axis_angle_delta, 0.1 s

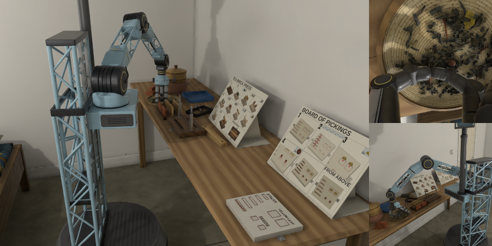R 317 769 790, -1 -7 -100, -7 -99 7, 0, tips 0 -10 157, 30 123 159, 0 9 160, -30 123 159. Base. Camera 249 -1472 1520, 9 92 -38, 100 -10 1

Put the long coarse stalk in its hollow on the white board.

position: 0.1 0.0 1.3; thumb: 0.0 0.4 -0.2; index: 0.0 -0.8 0.6; middle: 0.0 -0.9 -0.5; ring: 0.0 -0.8 0.6
base: 0.0 0.0 0.0
